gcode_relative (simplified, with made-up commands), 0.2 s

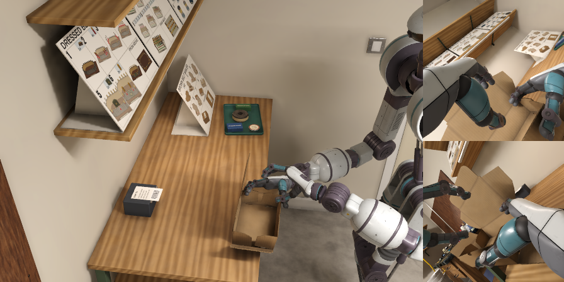R 539 109 900, 14 98 -11, 96 -11 24, 119, tips 33 2 155, 30 158 132, 9 160 131. L 539 135 1002, 75 -20 -63, -44 55 -71, 84, tips 22 -6 153, 30 -110 155, 6 -110 154. Base. Camera 699 1495 2149, 5 -82 -57, -100 -5 0

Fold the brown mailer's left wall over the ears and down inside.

T2 G91 G1 X5.0 Y-12.2 Z-0.9 A-1.9 B1.9 C6.2 S83.7
